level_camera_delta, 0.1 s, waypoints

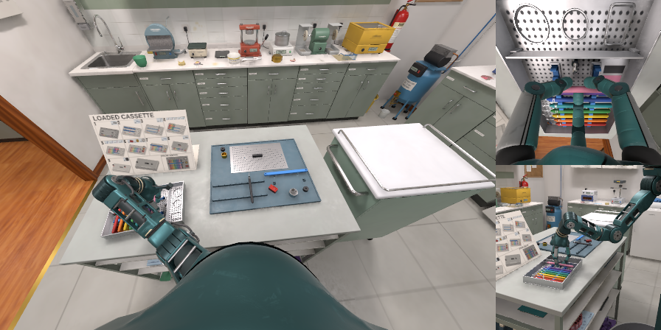R -398 651 311, -9 100 -2, -30 -5 -95, 20, tips 0 -20 152, 17 10 153, -13 8 154. Base. Camera 693, 0 78 63, 100 0 0

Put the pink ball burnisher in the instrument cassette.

R500506500500501499499t500501500i500500500m502498499
